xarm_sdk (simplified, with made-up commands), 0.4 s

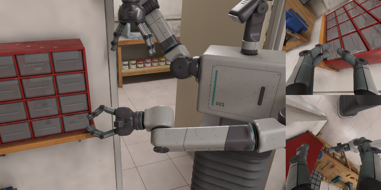R 331 -363 1427, 0 0 -100, 0 100 0, 126, tips 0 -75 146, 12 74 147, -12 74 147. L 500 -429 1208, 28 -95 -14, -39 -25 89, 17, tips 0 18 145, 12 -16 146, -12 -16 146. Camera 1021 12 1607, -82 -40 -41, -44 90 0
right.set_servo_cartesian([330.9, -363.0, 1427.5, 179.9, -0.2, 180.0])
right.set_gripper_position(850)
right.move_thumb(0.0, -74.9, 145.6)
right.move_index(11.5, 73.6, 146.7)
right.move_middle(-11.5, 73.6, 146.7)
left.set_servo_cartesian([499.5, -428.8, 1208.1, 99.1, -25.7, 12.3])
left.set_gripper_position(115)
left.move_thumb(0.0, 17.8, 145.3)
left.move_index(11.5, -16.3, 146.4)
left.move_middle(-11.5, -16.3, 146.4)

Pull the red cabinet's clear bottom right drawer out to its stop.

right.set_servo_cartesian([330.9, -362.4, 1427.7, 179.9, -0.1, 180.0])
left.set_servo_cartesian([499.4, -433.5, 1207.9, 99.1, -25.8, 12.2])
left.set_gripper_position(119)
left.move_thumb(0.0, 18.2, 144.8)
left.move_index(11.5, -16.6, 146.5)
left.move_middle(-11.5, -16.6, 146.5)
